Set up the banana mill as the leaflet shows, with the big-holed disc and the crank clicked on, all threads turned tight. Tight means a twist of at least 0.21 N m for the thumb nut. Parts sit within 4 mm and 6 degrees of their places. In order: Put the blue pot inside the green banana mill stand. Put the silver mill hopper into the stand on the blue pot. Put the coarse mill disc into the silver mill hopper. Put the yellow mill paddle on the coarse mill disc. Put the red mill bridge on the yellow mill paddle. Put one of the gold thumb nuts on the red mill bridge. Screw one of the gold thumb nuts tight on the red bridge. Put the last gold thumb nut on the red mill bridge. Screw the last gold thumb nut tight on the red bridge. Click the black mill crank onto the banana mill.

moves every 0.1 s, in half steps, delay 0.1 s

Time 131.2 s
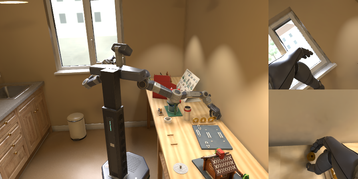C522 R681730641499600499581501442041t515519624i524575626m506575625r490540566l478539559e587665629 L436633823516564575486576437096t515512623i521394624m504394625r487393622l472396602e370670739

Rt500505500i500494500m500495500
Rt500505500i500494500m500495500
Rt500504500i500494500m500495500
Rt500505500i500494500m500495500
Rt500505500i499498500m500495500
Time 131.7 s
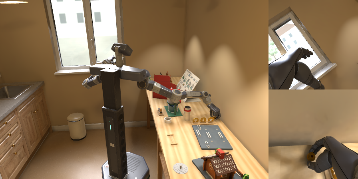C522 R681730641499600499582501442026t515525625i524565626m506567625r490540566l478539559e587665629 L436633823516564575486576437096t515512623i521394624m504394625r487393622l472396602e370670739

Rt500500499m500495500
Rt500502499i499497499m500499499
Rt501510498i499493498m500497498r500500499l501500499
Rt501518495i499490497m500495497r500500497l501500497
Rt501520494i499489497m500493497
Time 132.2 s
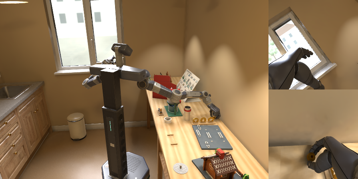C522 R681730641499600499582501442022t515527624i524564626m506564625r490540565l479539558e587665629 L436633823516564575486576437096t515512623i521394624m504394625r487393622l472396602e370670739

Rr500500497
Ri498488497m500492497r500500497l501501497
Rt502518495
Rt503519495i498488496r500500497
Rr500500497l500500498
